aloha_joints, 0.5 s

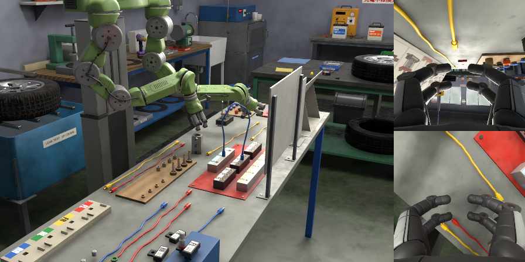R joints -48 -34 68 74 36 -112 127, 346 82 85, 19 20 -96, 74 -68 0, 27, tips 18 -22 131, 18 22 131, -18 22 131, -18 -21 131. L joints 18 -12 43 61 -25 -86 8, 472 504 71, 9 80 -59, -99 12 0, 27, tips 19 22 131, 18 -22 130, -18 -21 130, -18 22 130. Torso joints 804. Base. Camera 1176 -1546 720, -43 84 -34, 89 46 1
[0.309, -0.205, 0.750, 1.068, -0.434, -1.502, 0.133, 0.22, 0.019, 0.022, 0.131, 0.018, -0.022, 0.130, -0.018, -0.021, 0.130, -0.018, 0.022, 0.130, -0.833, -0.600, 1.183, 1.295, 0.630, -1.960, 2.214, 0.22, 0.018, -0.022, 0.131, 0.018, 0.022, 0.131, -0.018, 0.022, 0.131, -0.018, -0.021, 0.131, 0.804, 0.000, 0.000, 0.000]

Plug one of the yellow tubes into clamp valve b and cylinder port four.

[0.305, -0.214, 0.755, 1.077, -0.433, -1.510, 0.136, 0.22, 0.019, 0.021, 0.131, 0.018, -0.022, 0.130, -0.018, -0.022, 0.130, -0.018, 0.021, 0.130, -0.831, -0.612, 1.185, 1.306, 0.632, -1.960, 2.211, 0.21, 0.018, -0.022, 0.130, 0.018, 0.021, 0.131, -0.018, 0.023, 0.131, -0.018, -0.021, 0.131, 0.804, 0.001, 0.004, 0.001]
